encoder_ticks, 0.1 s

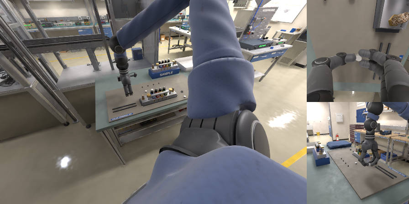R joints -43 134 27 115 -55 17 -6, 682 -410 62, 1 0 -100, -89 45 0, 6, tips 0 -16 158, 15 11 160, -15 14 160. Torso joints 595. Base. Head -48 44. Camera 110 -68 585, 48 -53 -70, -74 -67 0
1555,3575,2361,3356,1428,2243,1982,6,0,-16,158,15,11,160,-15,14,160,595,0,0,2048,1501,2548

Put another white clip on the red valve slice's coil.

1621,3529,2321,3391,1396,2247,1951,0,0,-14,158,15,10,159,-15,11,159,595,0,0,2048,1502,2548
